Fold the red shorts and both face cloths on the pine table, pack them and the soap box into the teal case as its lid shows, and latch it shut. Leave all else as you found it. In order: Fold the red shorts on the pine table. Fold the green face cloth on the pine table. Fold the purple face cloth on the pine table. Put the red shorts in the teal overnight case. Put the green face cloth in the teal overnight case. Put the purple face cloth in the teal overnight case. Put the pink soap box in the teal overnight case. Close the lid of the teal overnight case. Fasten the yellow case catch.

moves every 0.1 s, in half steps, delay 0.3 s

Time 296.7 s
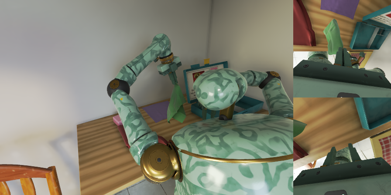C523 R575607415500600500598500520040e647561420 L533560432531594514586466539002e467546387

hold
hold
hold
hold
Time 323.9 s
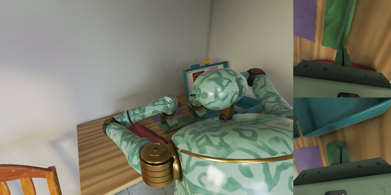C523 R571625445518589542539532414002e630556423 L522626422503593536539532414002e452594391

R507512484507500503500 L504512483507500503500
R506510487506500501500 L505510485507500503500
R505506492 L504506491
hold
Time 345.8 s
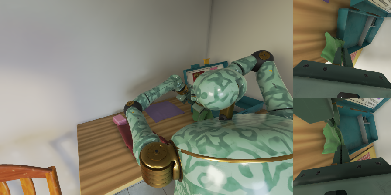C523 R578601432541570558572436526003e621533407 L569603451563576514572436526007e477580404

hold
hold
hold
hold
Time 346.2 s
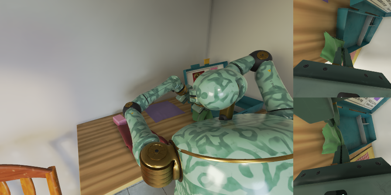C523 R578601432543568559570433525003e619532407 L569603450565574514570433525007e475581404

hold
hold
R499510498 L499510498
R498520497 L496520498
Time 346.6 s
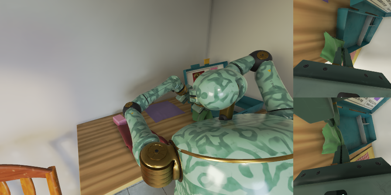C523 R578601432543568559570433525003e619532407 L569603450565574514570433525007e475581404

R492526495 L493526497
R489526493 L490526495
R483522492 L480524491
R475518490 L475518490
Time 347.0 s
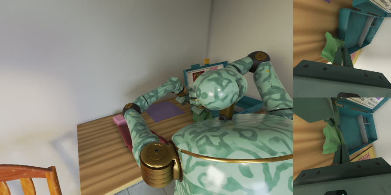C523 R577604432543568559570433525003e618533408 L568606450565574514570433525007e475583404

R469514488 L471512487
R468508487 L468508487
R468504487 L468506487
R471504487 L469504488500500500500
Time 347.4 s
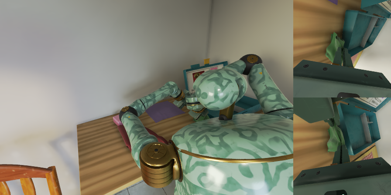C523 R574608431543568559570433525003e612536410 L565610449565574515570433525007e470587402

R475502490e475510501 L473500491
R478500490 L478500490
R487498494 L487500494
hold
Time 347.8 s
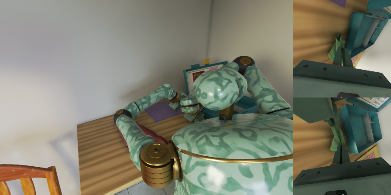C523 R566610428544568559570433525003e604537410 L557612446566574515570433525007e464588399

hold
L502498499
hold
hold
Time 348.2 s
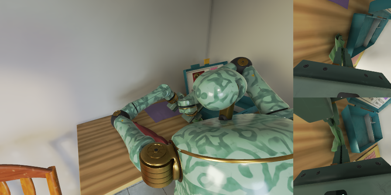C523 R564610427543568559570433525003e602538410 L555612445566574515570433525007e461589398

hold
R492506495 L493504497
R486512492499500503500 L487512494499500503500
R481516493498500504500 L480516491
R481516493498500504500 L480516491499500506500
R478518490498500504500 L479518492499500506500
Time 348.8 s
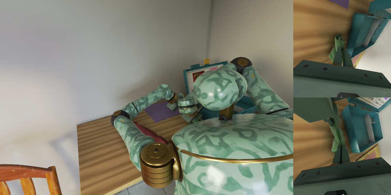C523 R564610427543568559570433525003e601539410 L555612445566574514570433525007e461589397

R478520490499500506500 L478520490499500506500
R478522490499498506500 L476524491499500506500
R477524489499498506500 L476524491499500506500
R477524489497500507500 L476524491497500507500
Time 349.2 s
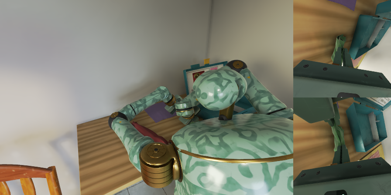C523 R559614425542570558572436526003e597542411 L550616443563576514572436526007e458590395

R475524490496500509500 L476524491496500509500
R478524490497500511500 L478524490495500510500
R479524489496500509500 L478522490496500509500
R480522491496500509500 L479522492497500511500
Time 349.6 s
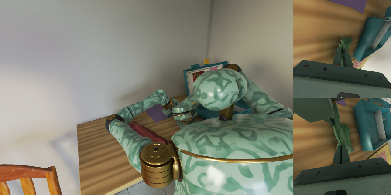C523 R554619424539572558574439527003e593546412 L545621442560579513574439527007e454592393

R480520491496500509500 L480520491496500509500
R483518492498500508500 L483518492498500508500
R486516492497500507500 L485516495498500508500
R492508495e502516511 L492508498
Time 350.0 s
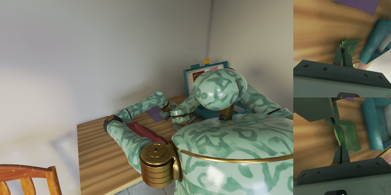C523 R549625422534576555578445528003e591551414 L540626440555583511578445528007e453592392

Re501512506 L499502498
hold
hold
R499498498501500502520 L497496499500500500516
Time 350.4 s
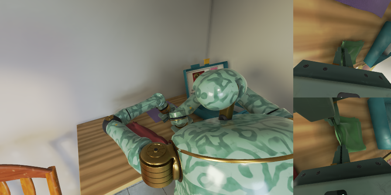C523 R546629421529579554581450530003e590555416 L537630439550586509582450530007e452591391

R490496495500500504500 L490494495499500503500
R480494491499500506521 L480494491499500506511
R478492490496500509500 L478494490496500509500
R479492492494500513500 L479492492496500512500
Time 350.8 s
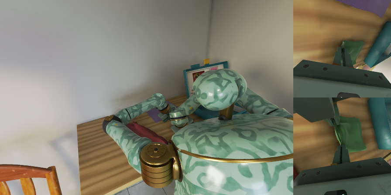C523 R546629420529579554581450529005e590555416 L537630439550586509582450530015e452592391

R485492495495500515500 L484492493495500515500
R488492496495500515505 L490492495494500518505
R492488495494500518500 L495488496494500518500
R498484497494500518500 L496484498494500518500
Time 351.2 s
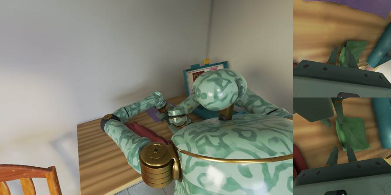C523 R541627419523582552585457531026e590556417 L532629437544590507584456531026e451588390

R498480497493500516500 L498480497494500518500
R496478498493500516504 L496476498493500516504
R499476498495500515500 L499474498495500515500
R502474499495500515500 L502474499495500515500
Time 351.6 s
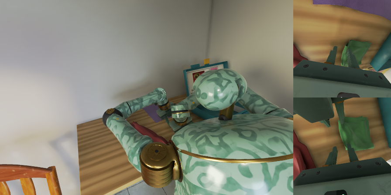C523 R539625418513587548589469532031e595557419 L530627436532595503589469532031e454582393

R502474499497500514500 L502474499495500515500
R503478501497500511500 L502476499497500511500
R500486500497500507500 L502486499499500506500
hold
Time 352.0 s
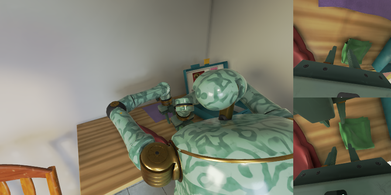C523 R539621418504589545592479533035e602557422 L530623436523597499592479533035e460574395

hold
hold
hold
B502500502
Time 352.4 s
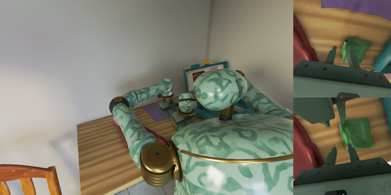C523 R539617418498590543593486534035e606557422 L530619436516599497593486534035e463570396

B504500507
B507500512
B510500516
B512500519
B513500522
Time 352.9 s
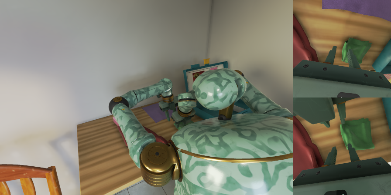C523 R538617419497590543593486535035e605557423 L529619437516599497593486535035e462570396

B515500524
L499498498 B516500525
B516500525
B515500525
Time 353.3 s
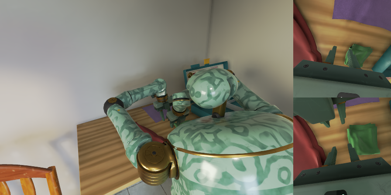C523 R530617422495590542591486540035e597557430 L520619439516599498591486540035e456570395

B514500523
B512500520
R502498499 B510500517
B508500513
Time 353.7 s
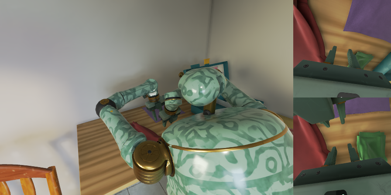C523 R521617425492590542588486546035e585557439 L510619442517599499588486546035e447570392

B505500508
hold
hold
hold
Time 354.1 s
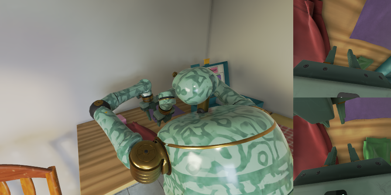C523 R513617427490590541585486551035e577557444 L501619443517599500585486551035e442570390

hold
R518494506498502501500 L490494495501500502500
R536488513498502504500 L480488491501500506500
R548486517499502506500 L475484490504500510500
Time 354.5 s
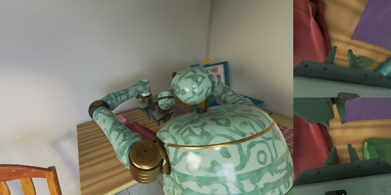C523 R512617427489590541585486551035e577557444 L500619443517599500584486552035e441570390

R550486521498504504500 L472484489504502510503
R551484522498504504500 L468484487504502510500
R552484524498504504503 L468484487505502511500
R556484527496504505500 L472484489504502514500
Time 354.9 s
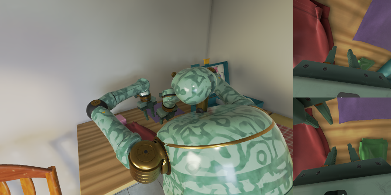C523 R517615429488591541585489551035e585556447 L497617442514599501585488552035e440568388

R557484531497506507500 L476486491504500514500
R553486540496508509500 L483488496504500514500
R545488547496508509500 L489492497506502513500
R525494560499506506500e554522500 L495496503509504511500
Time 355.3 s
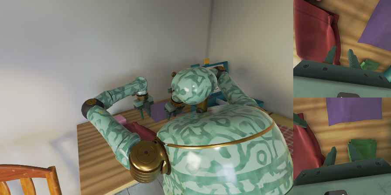C523 R530612435485591539587494548038e601557450 L489614439505600505586494550038e437565384

R504498572504504502500e527520502 L496498509510504508500
R490500576506502501500 L498498513510504505500
R486498577506502501500 L502498515510506505500
R482498577506502501500 L504500518509504504500
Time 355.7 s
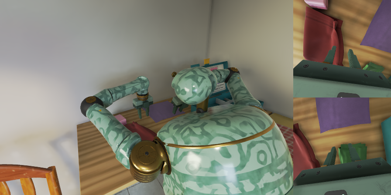C523 R539610444481591537590500545038e617560450 L487612439496600508587499549038e437562383

R477498577506502501500 L507500519507504503500
R474500577506502501500 L514502519505502504500
R473498575504502502500 L526502519504502502500
R471500572504502502500 L532504522503502501500
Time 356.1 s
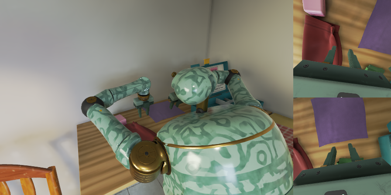C523 R536610463481590540590500543038e618563451 L486612443492598517589500546038e438563384

R466504570 L535504523503502501500
R463506570506500501500 L538506524503502501500
R463508565 L542506526503502501500
R462510563504500502500 L543508528503502501500
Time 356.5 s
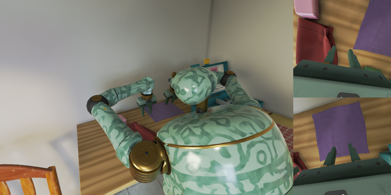C523 R531610480481589542591500541038e613565452 L491613448490598519590500544038e443563389

R462514561504500502500 L543508528503502501500
R463516558 L546510528506502501500
R463516555504500502500 L547510527506502501500
R465516554 L547510527e543520528
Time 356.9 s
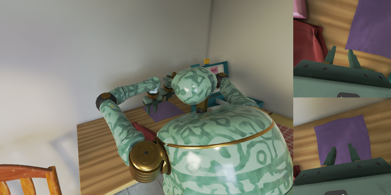C523 R523612495480588544591500541038e604568454 L500615454490597521590500543038e451563395

R468518550 L547512527e547518527
R470520547503500501500 L546514526
R473524540 L545512524
R475524536 L544512522
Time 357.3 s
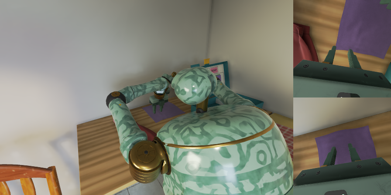C523 R516616508480587545591500541038e593572454 L510617460489597523591500542038e460566401

R478520532 L543514521
R484512517 L540514520
R492502502 L538514519
L534512517
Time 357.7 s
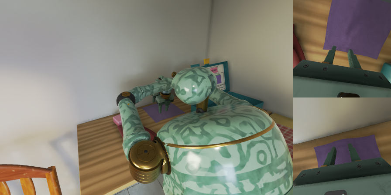C523 R511621516480587545591500541038e581578452 L519620465489597523591500542038e471569406

L529510513
L519506507
hold
hold
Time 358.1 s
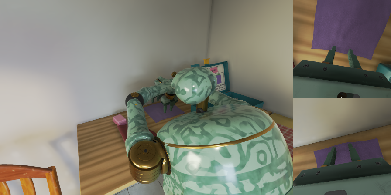C523 R509624520480587545591500541038e577579451 L527624470489597523591500542038e480572409

hold
hold
R502506499 L499506498
R503512501 L501514497
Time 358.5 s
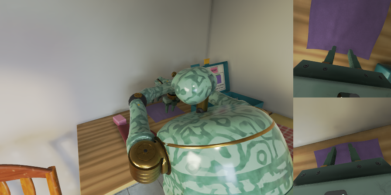C523 R508624520479587546591500541038e577579451 L530625472489597523591500541038e483573409

R501518502 L501520497
R501518502 L501520497
R503518501 L501522497
R504518502 L502522496
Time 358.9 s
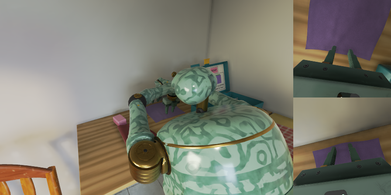C523 R509626520479587546591500541038e578580451 L530627471490597523591500541038e483573410

R503518501 L502520496
R502514499 L501516497
R502508499
R501506502500500500497 L499508498500502500497
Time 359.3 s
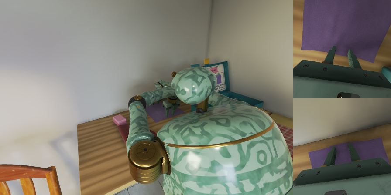C523 R509630521480587546591500541038e578583452 L530632471490597523591500541038e482576410

R501506502499500498509 L500508500
hold
hold
hold
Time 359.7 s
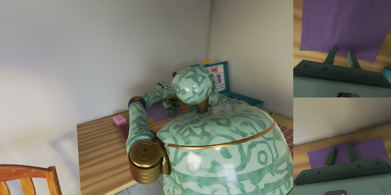C523 R509631521479586546591500541036e578584452 L530633471489596524591500541035e482577410

R500506500500500500495 L502508499500500500497
L502506499
hold
L500506500499500498500
R503506501499500498495 L500506500499500498494
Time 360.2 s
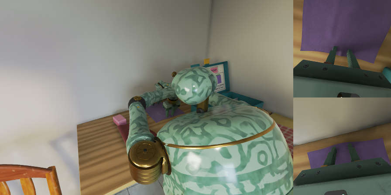C523 R509631521479586546591500541037e578584452 L530633471489596524591500541033e482577410

hold
hold
hold
R501504502499502498494 L502504499500500500495
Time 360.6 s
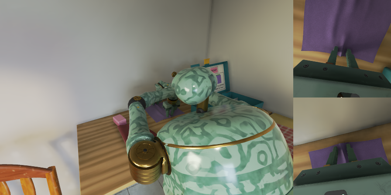C523 R509631521479586546591500541028e578584452 L530633471489596524591500541027e482577410

hold
hold
R502504499500500500500
R502504499500500500496 L502504499499500498495
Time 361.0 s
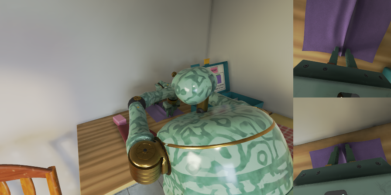C523 R509631521479586546591500541022e578584452 L530633471489596524591500541022e482577410

hold
hold
hold
R501504502500500500494 L502504499498500501494
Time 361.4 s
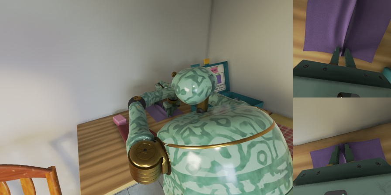C523 R509631521479586546591500541018e578584452 L530633471490596524591500541018e482577410

hold
hold
hold
R501506502499500498494 L502504499500500500494
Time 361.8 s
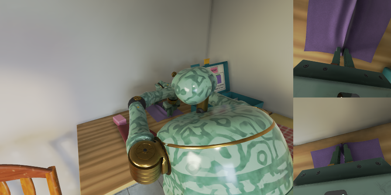C523 R509631521479586546591500541012e578584452 L530633471489597524591500541012e482577410

R500506500499500498494 L502504499500500500494
R500504500
hold
hold
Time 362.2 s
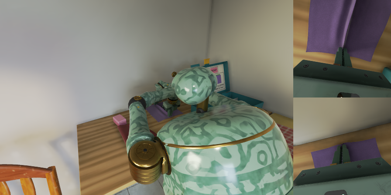C523 R509631521479587546591500541004e578584452 L530633471489596524591500541003e482577410

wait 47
R500496500 L502494499
R500484500 L502484499
R501474502500500500495 L502476499500502500495
R502470499 L502470499
R502472499 L502470499
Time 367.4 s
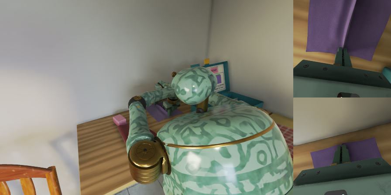C523 R509631521480587545591500541003e578583452 L530632471489597524591500541003e482577410

R501470502 L503472501
R501468502 L503470501
R502468499 L502468499
R504466500 L502466499
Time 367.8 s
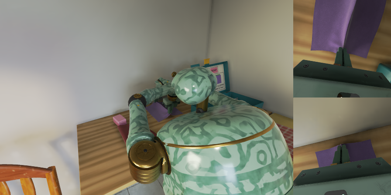C523 R509625521480587545591500541002e577580451 L531626471489597524591500541002e482574410

R504466500 L504464500
R504466500 L506466499
R505464497 L505466497
R509464495 L507464493
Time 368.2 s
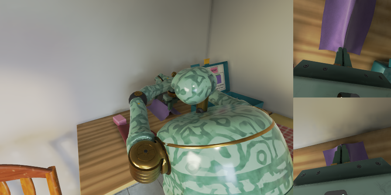C523 R510618522480587545591500541002e577577451 L531619471489597524591500541002e484570409

R510464494 L510464489
R513464490 L512464488
R512466485 L513466487
R516468483e528484504 L517468482
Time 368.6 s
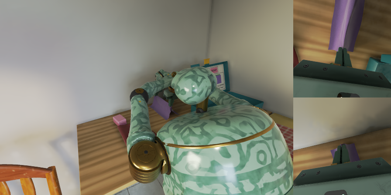C523 R511610521480587545591500541002e577573450 L532612470489597524591500541002e486566408

R521472480e535488507 L520474479
R526480477 L525482475
R527488474 L530490472
R528494473 L529494471
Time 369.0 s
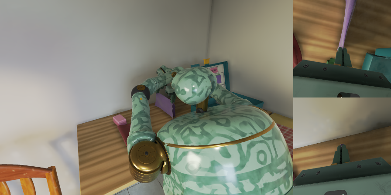C523 R514604518479587545591500541002e582568451 L535605468490597524591500541002e488561407

R527498472 L524498471
R510508475501500497500 L509508476500500496500
R493516481501500494500 L490518483502500492500
R477524486503500493500 L476524487502500492500
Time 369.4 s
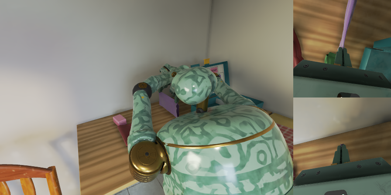C523 R520601513479587546591500541002e592566452 L542603462489596524591500541002e490558405

R473526486504500495500 L473524486503500493500
R474524485502500496500 L473524486503500493500
R476524487503500493500 L474524488502500492500
R474524488504500491500 L474524488503500489500
